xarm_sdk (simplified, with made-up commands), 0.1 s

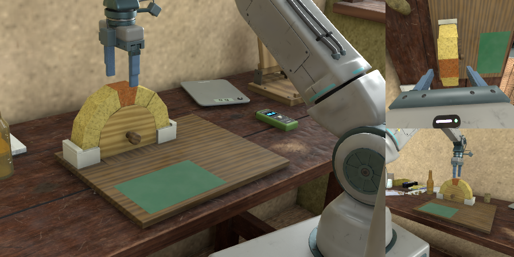R 686 119 202, 0 -1 -100, -98 -18 0, 81. Camera -338 580 569, 77 -50 -40, -52 -85 5
arm.set_servo_cartesian([686.4, 119.2, 201.8, -179.9, -0.5, -79.6])
arm.set_gripper_position(629)

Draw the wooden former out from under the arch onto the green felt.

arm.set_servo_cartesian([679.0, 119.9, 225.5, -179.9, -2.3, -73.0])
